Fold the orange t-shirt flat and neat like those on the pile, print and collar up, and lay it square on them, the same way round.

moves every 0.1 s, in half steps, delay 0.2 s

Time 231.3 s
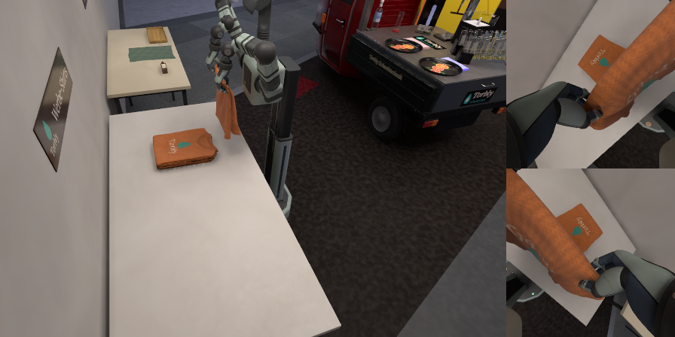C543 R458682649544589514415546473003t513532604i521547605m503547605r489543602e463615716 L473682601543589514585455528003t516466603i522451605m504451604r490453602e516614551

R503520501e495524496 L503520501e495526496
R502536499e496538498 L502538499e498540497
R502548499e496546498 L502550499e499546498
R503554501e495546499 L503554501e496548498
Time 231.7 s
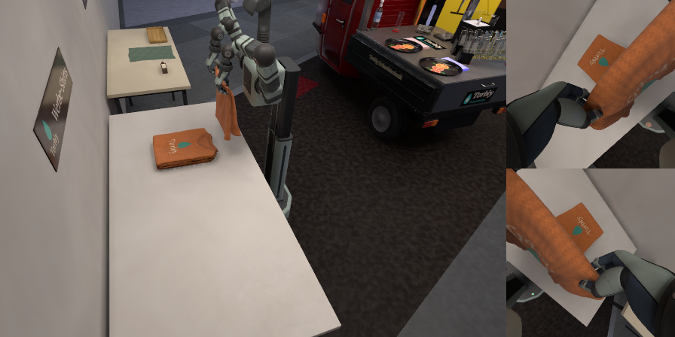C543 R458686649544589514415546473003t513532604i521547605m503547605r489543602e463617716 L474686601543589514585455527003t516466603i522451605m504451604r490453602e516617550

R504550502e497544499 L503550501e496546498
R503542501e500542500 L503540501e499542498
R503540501e499542498 L503540501e500542500
R503540501e499542498 L503540501e500542500
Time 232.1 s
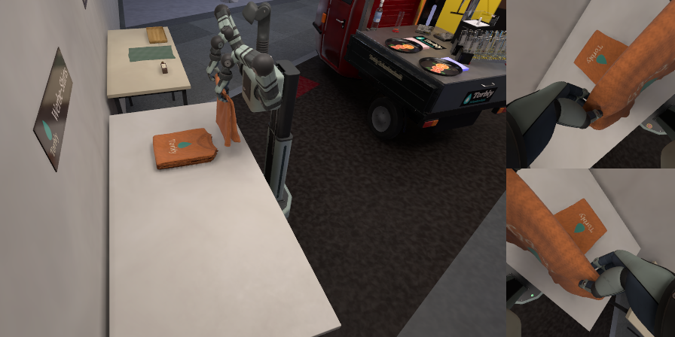C543 R458696649544589514415546473003t513532604i521547605m503547605r489543602e462627716 L473697601543589514585455527003t516466603i522451605m504451604r490453602e515626550

R503538501e500542500 L503538501e500542500
R503528501e505540501 L503528501e505540501
R503512501e505524501 Le505524501
hold
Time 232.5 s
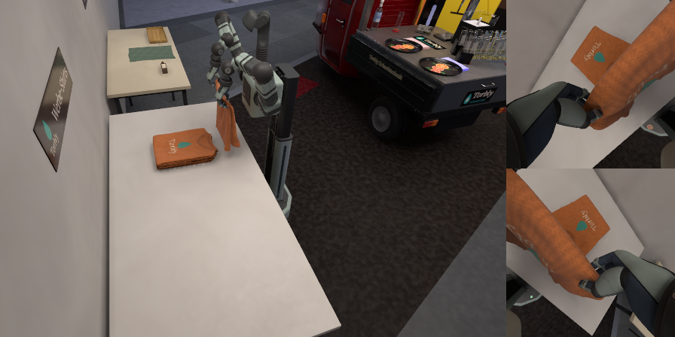C543 R458705649544589514415546473003t513532604i521547605m503547605r489543602e462636716 L473705601543589514585455527003t516466603i522451605m504451604r490453602e515635550

hold
hold
hold
hold
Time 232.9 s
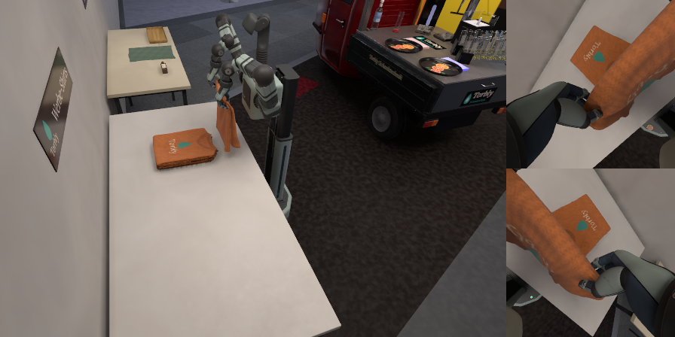C543 R459706649544589514415546473003t513532604i521547605m503547605r489543602e463639716 L474706601543589514585455528003t516466603i522451605m504451604r490453602e516638550

hold
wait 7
R495500499501500502500 L497500499
R486502496500500504500 L489502497
R479504492 L480504493501500502500
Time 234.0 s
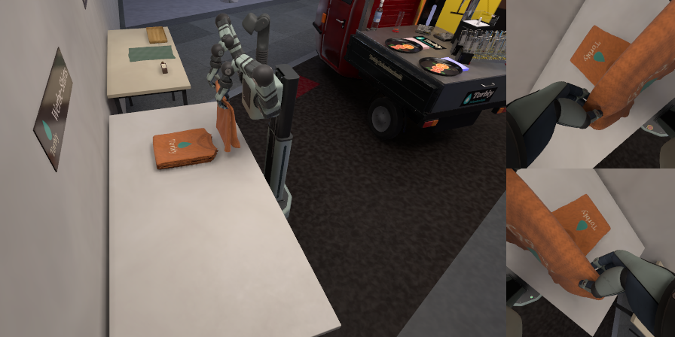C543 R458706649544589514415546473003t513532604i521547605m503547605r489543602e463639716 L474706601543589514585455527003t516466603i522451605m504451604r490453602e516638550

R473504490499500503500 L472504491
R468502489498500504500 L468502489500500504500
R465502488499500505500 L465502488499500505500
R462504487499500505500 L462504487499500505500
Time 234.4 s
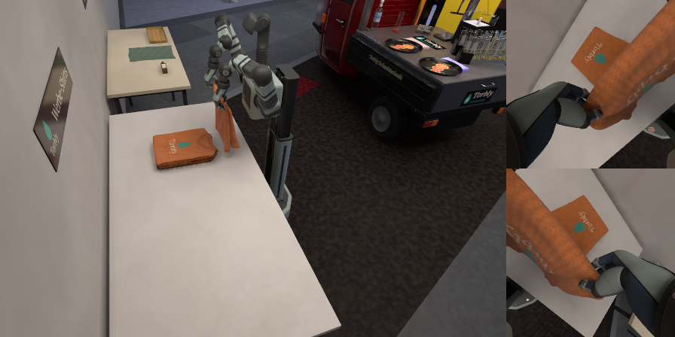C543 R454707648542590514414544473003t513532604i521547605m503547605r489543602e462638714 L469707600543589514585455527003t516466603i522451605m504451604r490453602e514639551

R460504487499500505500 L460504487499500505500
R457504486498500504500 L459504485499500505500
R457506486499500505500 L457506486499500505500
R459508485499500505500 L458508488499500505500
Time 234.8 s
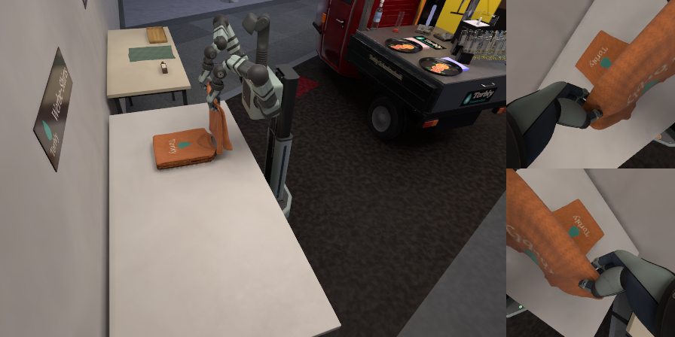C543 R444708645538592513413540472003t513532604i521547605m503547605r489543602e459639709 L459708596539591513587459528003t516466603i522451605m504451604r490453602e509639552

R460510484499500505500 L460510487499500505500
R461514486499500505500 L462514487499500505500
R462518487e475514485 L462518487498500504500
R463522489498500504500 L463522489498500504500
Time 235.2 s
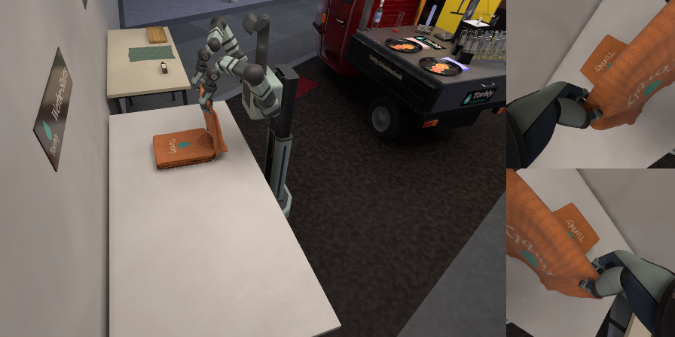C543 R434710641535593512411537472003t513532604i521547605m503547605r489543602e456640705 L450710593536593512588462528003t516466603i522451605m504451604r490453602e505640553

R465526488498500504500 L465526488499500505500
R467528487499500505500 L466528490499500505500
R468530489499500505500 L468530489499500505500
R468532489 L468532489
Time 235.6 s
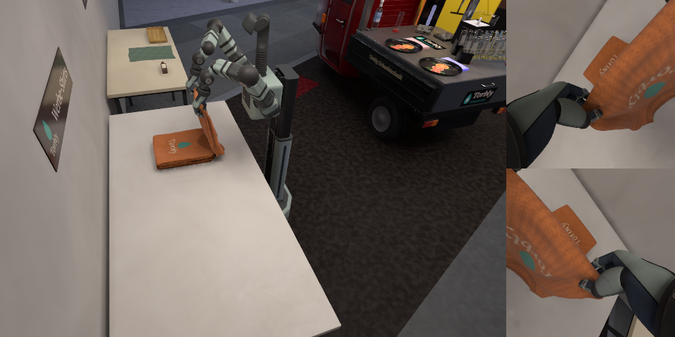C543 R427714639533594511411535471003t513532604i521547605m503547605r489543602e452642703 L443714591534594511589465529003t516466603i522451605m504451604r490453602e500642554

R468534489498500504500 L468534489500500504500
R468534489499500505500 L468534489499500505500e467524496
R468534489499500505500 L468534489
R468534489498500504500 L469534491498500504500
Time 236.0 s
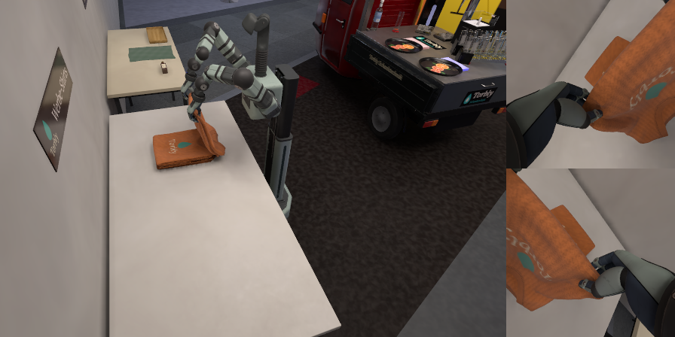C543 R418722636530595510410532471003t513532604i521547605m503547605r489543602e446646698 L434722588530595510590468529003t516466603i522451605m504451604r490453602e493646553

R468536489498500504500 L468536489499500505500
R468534489498500504500 L468534489t501473486
R468534489499500505500 L468534489500500504500
R468534489499500505500 L466536490499500505500
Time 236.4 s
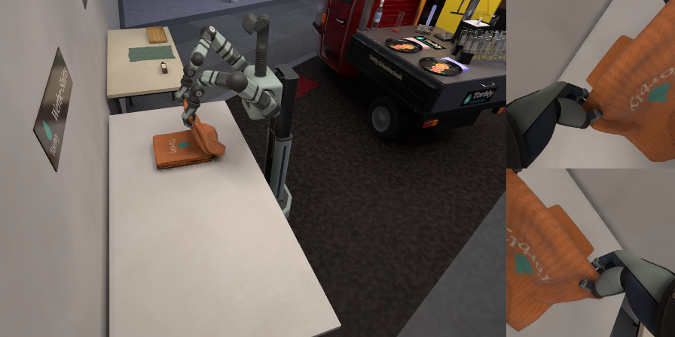C543 R412729634528596509409529471003t513532604i521547605m503547605r489543602e443649695 L428729586528596509591470530003t516466603i522451605m504451605r490453602e488649554

R468536489 L468536489m500508497
R469534491498500504500 L469532491499500503500
R472530491 L472530491499500505500
R476526491498500504500 L475526494m500508496
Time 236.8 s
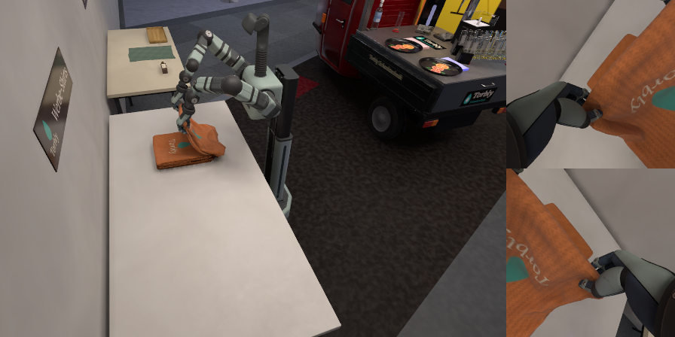C543 R404737631525596509408527470003t513532604i521547605m503547605r489543602e439654691 L420737583526596509592473530002t516466604i522451605m504451605r490453602e483654554

R479522492 L482522492
R485516495499500503500 L485516495499500503500
R489510497 L489510497
R497506499499500503500 L497506499
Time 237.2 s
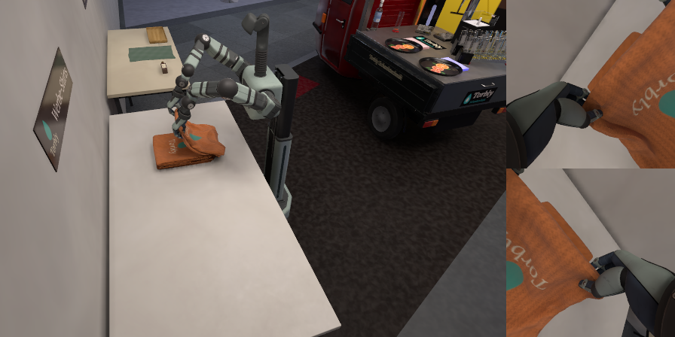C543 R398743629523597508408524470003t513532604i521547605m503547605r489543602e435659688 L414743581524597508592475530002t516466604i522451605m503452605r490453602e478659555

hold
R503498501 L503498501
hold
hold
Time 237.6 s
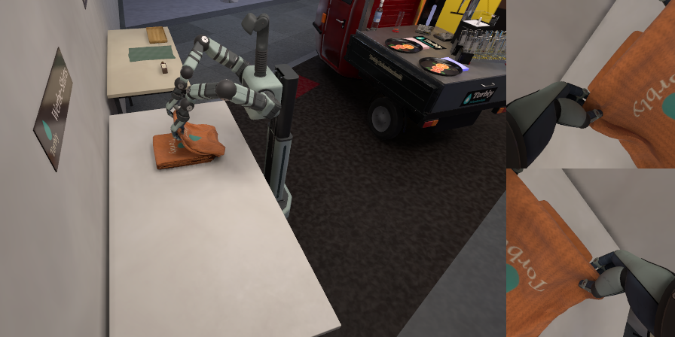C543 R397745629522597508408523470003t513532604i521547605m503547605r489543602e435659687 L412745581523597507592476530002t516466604i522451605m503452605r490453602e477659555

hold
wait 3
R497504499e491514496 L497504499
R489510497 L489510497
R481518495 L480518493501500502500
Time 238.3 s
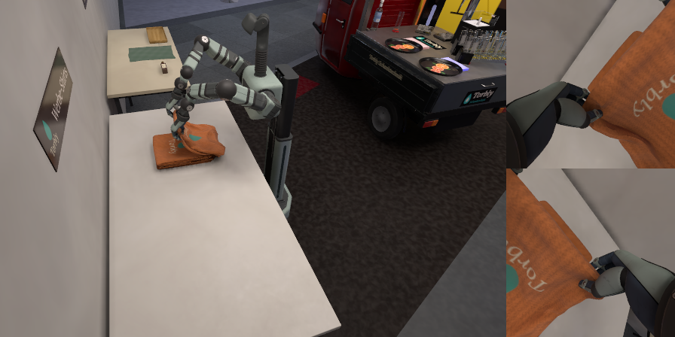C543 R397745629522597507408523470003t513532604i521547605m503547605r489543602e435660687 L412745581523597507592476530002t516466604i522451605m503452605r490453602e477659556

R477524493499500503500 L477524493499500503500
R473528490 L473528490
R473528490499500503500 L472528491499500503500
R472530491499500503500 L472528491
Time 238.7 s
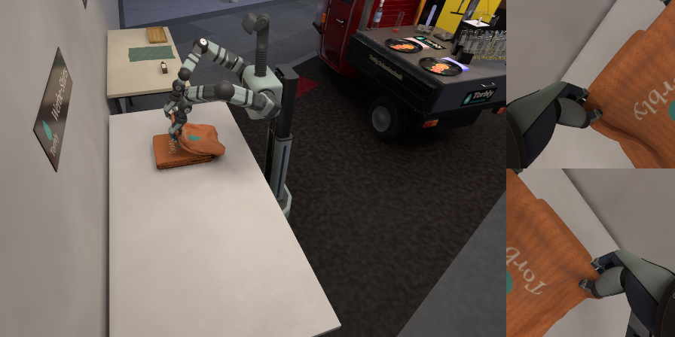C543 R393748627521597507407523470003t513532604i521547605m503547605r489543602e433663686 L409748579522597507593477530002t516466604i522451605m503452605r490453602e475662556

R472530491498500504500 L473528490499500503500
R472528491 L472528491500500504500
R472528491499500503500 L472530491
R473528490 L473530490499500503500
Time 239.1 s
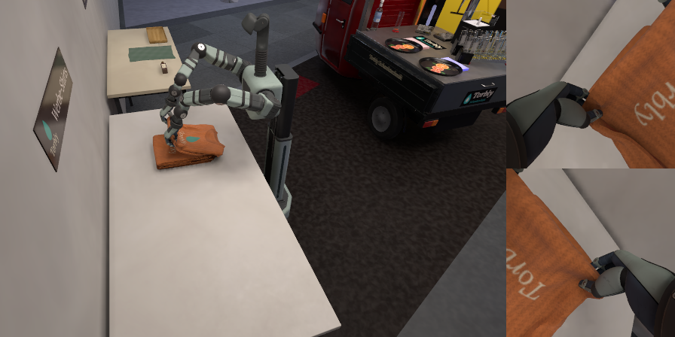C543 R386755625520598507407521469003t513532604i521547605m503548605r489543602e431668682 L402755577521598507593478530002t515466604i522451605m503452605r490453602e471667558

R473528490499500503500 L473528490498500504500
R474526492498500504500m501490495 L474524492
R475526494 L477524493499498503500
R477524493499500503500 L478524494
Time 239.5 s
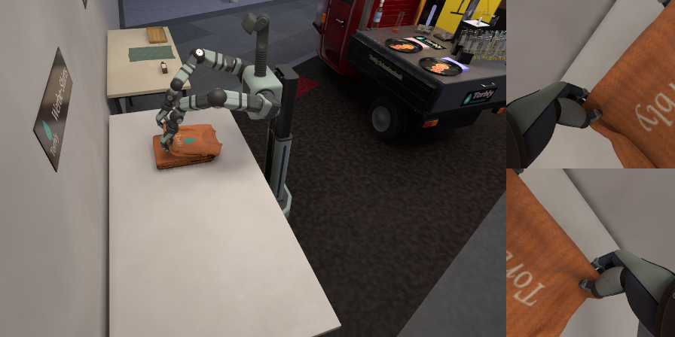C543 R380761623519598507407520469003t513532604i521547605m503548605r489543602e429674677 L396761575519598506593480530002t515466604i522451605m503452605r490453602e467673560

R482522492 L480522493499500503500
R484520493499502503500 L483520494
R486516496 L487516494499500503500
R489512497499500503500 L491512496
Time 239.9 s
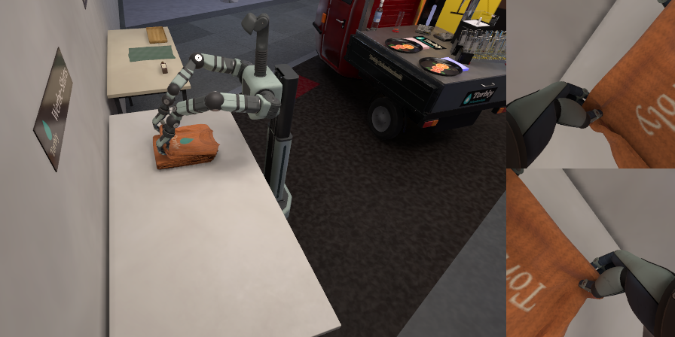C543 R374766621517598506407518469003t513532604i521547605m503548605r489543602e428680673 L390767573518598506593481531002t515466604i522451605m503452605r490453602e464679563

R492508498 L495508499i494518492
L498504501
hold
hold
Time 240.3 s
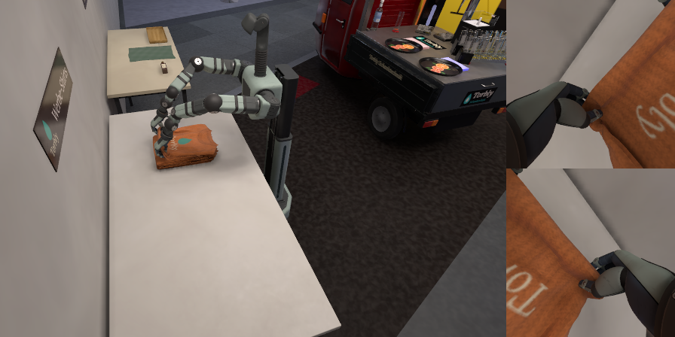C543 R371770620516599506406517469003t513532604i521547605m503548605r489543602e428683671 L387770572517598506593482531002t515466604i522451606m503452605r490453602e462682564

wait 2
R500500500t503527487i496484493m501491496r501496498 L500498500t501475488i495517493m501507497
R497500499t501516494i496491497m501495498r501500499 L497500499t499486494i495511496m500504498r500501500
R497500499t500501499i495500499m501501499r501506500 L497500499t498501500i496503499m500499500r500497500
R496500500500500500500t499499500i494502500m500500499 L496500498t498505500i497501499r500498500
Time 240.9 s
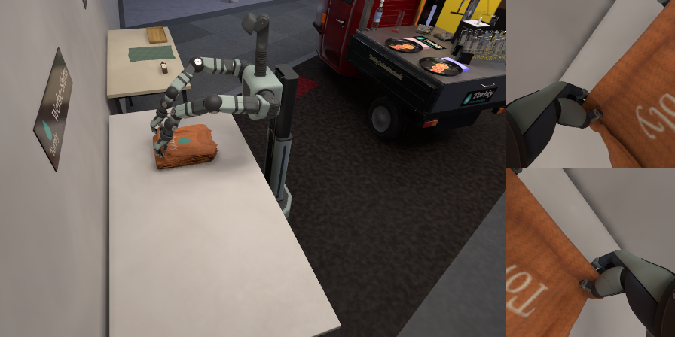C543 R371770620516599506406517469003t513532604i524546605m503548606r489543602e428684671 L387770572517598506594482531003t515466604i522450606m504451605r490453602e462683565

R496500500t500495500i498504500m500504499r500508500 L496498498t498508501i498497499m500496500r500495500
R496498500t500497500i498502500m500502499r500504500 L495498499t498504500i499499499m500499500r500498500
R497496499t500495500i498505500m500505500r500505500 L495498499t499506500i499496500m500496500r500496500
R497496499i499502500m500502500r500501500 L497498499t499503500i500498500m500499500r500498500
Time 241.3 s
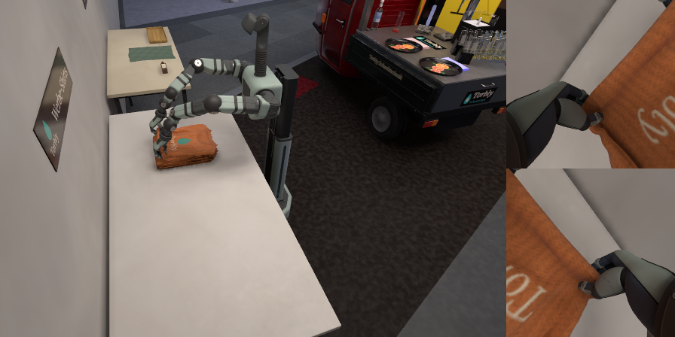C543 R370770620516599506406517469009t512529604i518550605m503550605r490549602e428685670 L386770572517598506594482531010t513472604i518450605m503449605r490450602e461683565

R496498498t500495500i501504500m500504500r500504500 L497496499t500504500i500495500m500496500r500495500
R496498498t500499500i501501500m500501500r500502500 L496496498t500501500i501498500m500498500r500498500
R497498499t500497500i501504500m500504500r500505500 L496498498t501503500i500496500m500495500r500495500
R496496500t500499500i500502500m500502500r500502500 L496496498t501501500i500499500m500498500r500498500
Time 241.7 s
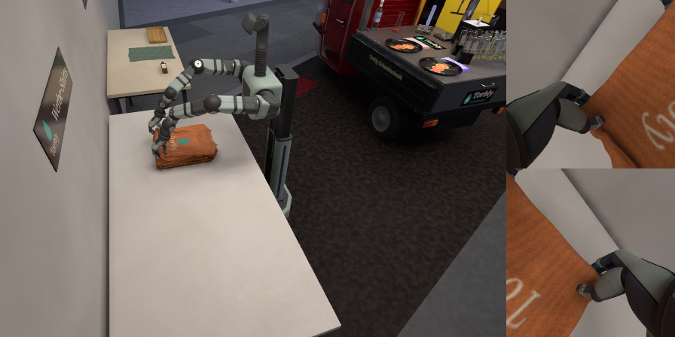C543 R368770619516599506406517469019t512523604i517554605m503555605r489554602e428686668 L384770571517598506594482531020t512477605i517445605m503445605r490445602e461684567

R496496500t500496500i500505500m500505500r500505500 L497496499t500504500i500496500m500496500r500496500
R497494499t500499500i500501500m500501500r500501500 L497494499t500501500i500499500m500499500r500499500
R497490499t500496500i500504500m500504500r500504500 L497490499t500504500i500496500m500496500r500496500
R496484498t501499500i500501500m500501500r500501500 L497484499t500501500i500499500m500499500r500499500
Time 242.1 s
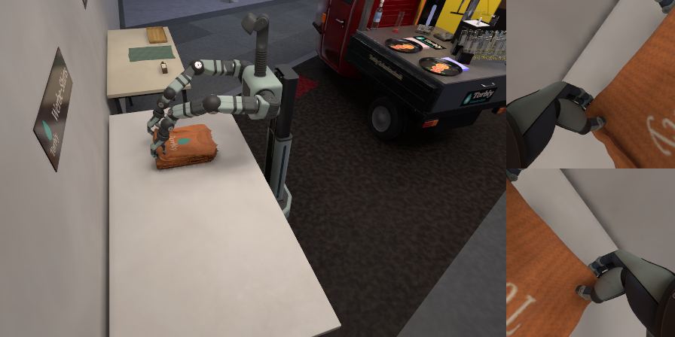C543 R367770619516599506406517469023t512521604i518557605m503557605r489558602e428686668 L383770571517598506594482531024t513479604i517442605m503442605r489442602e460685567

R495476499t501495500i500504500m500504500r500504500 L497478499t500505500i500496500m500496500r500496500
R497472499499500503500t500493500i500506500m500507500r500507500 L497472499499500503500t500507500i500493500m500493500r500494500
R501464502499500505500t500492500i500507500m500507500r500507500 L499464498499500505500t500507500r500493500
R504458502499500505500t500499500i500501500m500501500r500500499 L503456501499500505500t500501500i501500500m501500500r500499500
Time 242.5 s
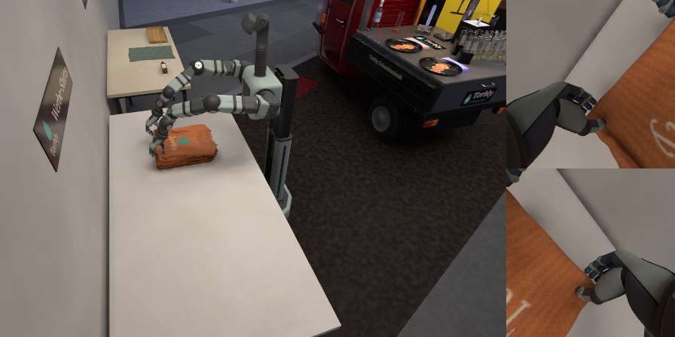C543 R365767618516599506406517469029t513519604i518561605m503560605r489561602e429686667 L382767571517598506594482531030t512482604i517439605m503439605r489439602e460684568

R509448507t500499500i500501500m500501500r500501500 L512448500t500501500i500499500m500499500r500499500e510476489
R516442511t500499500i500501500m500501500r500501500 L521442499t500501500r500499500
R528434516t500495500i500505500m500505500r500506500 L533434501t500505500i500495500m500494500r500495500
R543430521t500499500i500501500m500501500r500501500 L545430506t500501500i500499500m500499500r500499500
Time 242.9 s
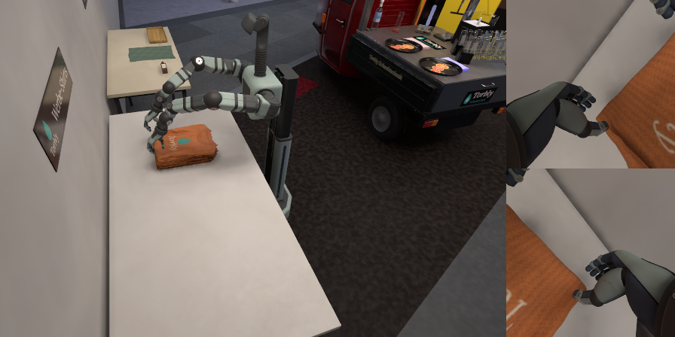C543 R365758618513599505406514469039t513513604i518565606m503565605r489565602e429680669 L382758570514599505594485531039t512487604i518435605m504435605r489434602e462679566

R556426527501500497500t500496500i500503500m500503500r500503500e513444546 L560428511501500497500t500504500i500497500m500497500r500497500
R567426530503500494500t500498500i500501500m500501500r500501500 L572428516502500492500t500501500i500499500m500499500r500499500
R575430532503500489500t500495500i500505500m500505500r500505500 L581432519503500489500t500505500i500495500m500495500r500495500
R583436535504500486500t500499500i500501500m500501500r500501500 L587436521504500486500t500501500i500499500m500499500r500499500
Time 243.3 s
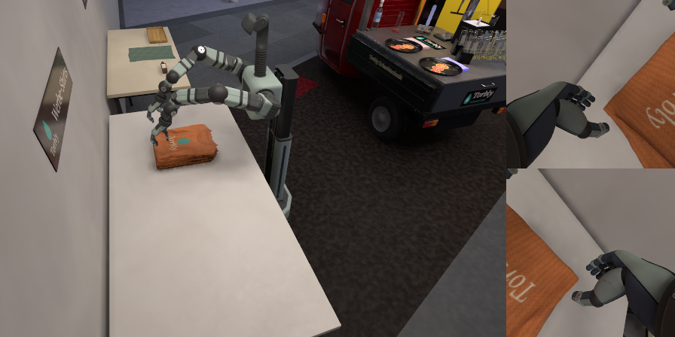C543 R375742623514599505406515469046t512510604i518569606m503569605r489569602e433664680 L392742572515599505594484531046t512490605i518431605m503431605r489431602e472663560

R589442536506500483500t500496500i500504500m500504500r500504500 L593442520504500484500t500504500i500496500m500496500r500496500
R590448538508500482500t500498500i500502500m500501500r500501500 L597448522506500483500t500502500i500499500m500499500r500499500
R591454537508500482500t500495500i500505500m500505500r500505500 L597454522508500482500t500505500i500495500m500496500r500496500
R591458537506500483500t500499500i500501500m500501500r500502500 L595458523507500480500t500502500i500499500m500499500r500499500e544474484
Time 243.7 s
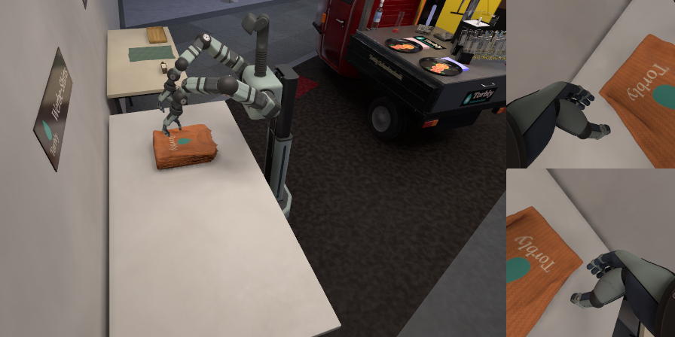C543 R393729631524597508408526470053t512506604i518572606m503572605r489573602e440653690 L411729576525597508592474530053t512493605i518428605m503428605r489427602e484652556

R590462538506500483500t500496500i500504500m500504500r500504500 L595462523505500481500t500504500i500496500m500496500r500496500e540478486
R586466535508498482500t500498500i500502500m500502500r500502500 L592466522505500481500t500502500i500498500m500498500r500498500e539480487
R580472534506498483500t500495500i500505500m500505500r500505500 L584472520506500483500t500505500i500495500m500495500r500495500
R571478530505500485500t500498500i500502500m500502500r500502500 L575476516505500485500t500502500i500498500m500498500r500498500
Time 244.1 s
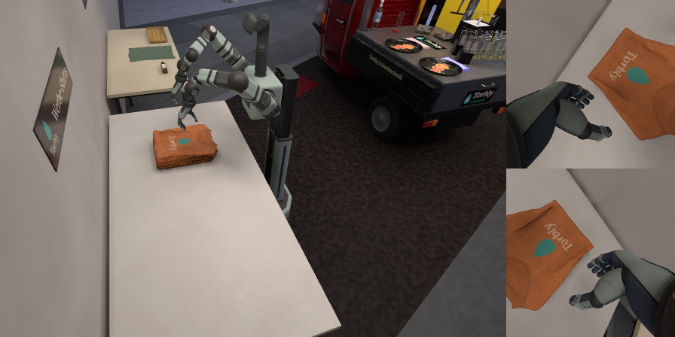C543 R412721638536592512412538471060t512503605i518576606m503576605r489576602e446646699 L431721581537592512588461529060t512497605i518425605m503425605r489424602e494646552

R560484527505500488500t500495500i500504500m500504500r500504500e511496526 L565482512504500486500t500504500i500496500m500496500r500496500
R549486524503500489500t500493500i500506500m500507500r500506500 L554486510503500489500t500506500i500494500m500493500r500494500
R535492519t500491499i500509499m500510500r500507500 L538492505t501509499i500491499m500490500r500490500
R520496514t500493499i500507499m500508500r500507500 L524496502t501508499i500493499m500491500r500491500
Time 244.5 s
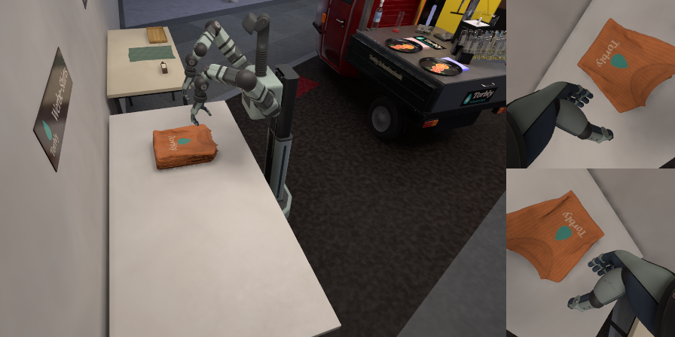C543 R425717644544588515416547472067t512499605i518579606m503579605r489580602e449644704 L445717584545588515583452527067t512500605i518421605m503421605r489421602e499644550

R511498507r500506500 L514498501i500495499
hold
hold
hold
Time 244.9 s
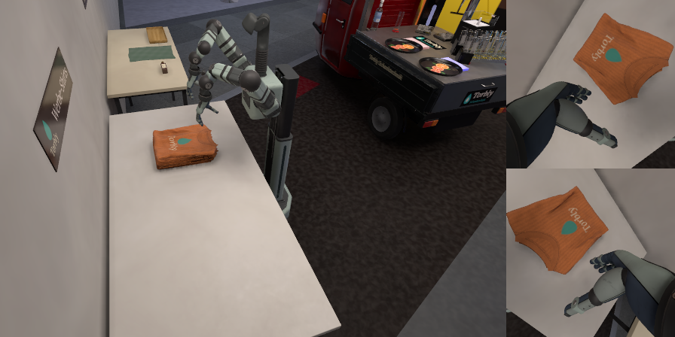C543 R430716647547587516417549473081t512490604i518587605m503589605r489589602e451644707 L451716585547587516582450527081t513510604i518411604m503411606r489410602e503644548

hold
L503500501
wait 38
B498500500
B490500500
B478500500
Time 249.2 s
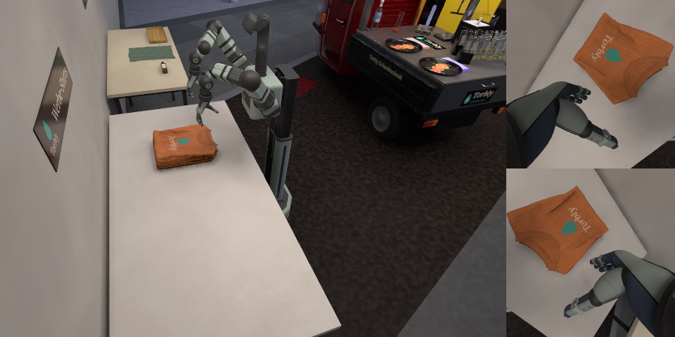C543 R430716647547587516418550473081t512490603i518587605m503589605r489591602e451644707 L451716585548586516582450527081t513510603i518410604m503410606r489410602e503644548

B464500500
B454500500
B444500500
B439500500
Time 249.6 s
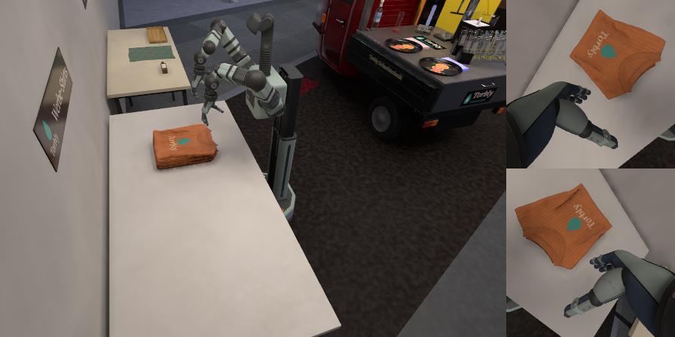C543 R443716651547587516418550473081t512490603i518587605m503589605r489591602e464644712 L464716589548586516582450527081t513510603i518410604m503410606r489410602e516644552

B435500500
B434500500
B435500501
B439500501
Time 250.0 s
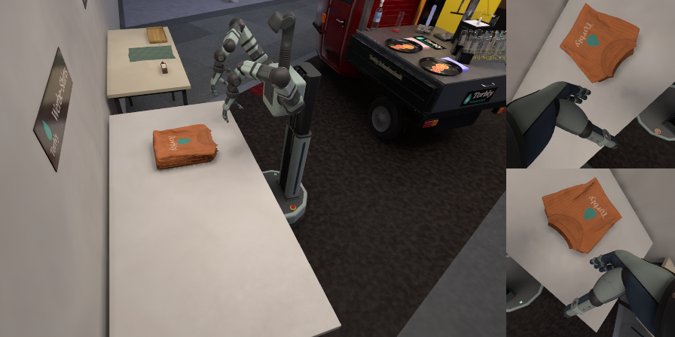C543 R466716658547587516417549473081t512490603i518587605m503589605r489591602e483644717 L487716596547587516582450527081t513510603i518410604m503410606r489410602e535644558

B446500500
B454500499
B465500500
B476500500
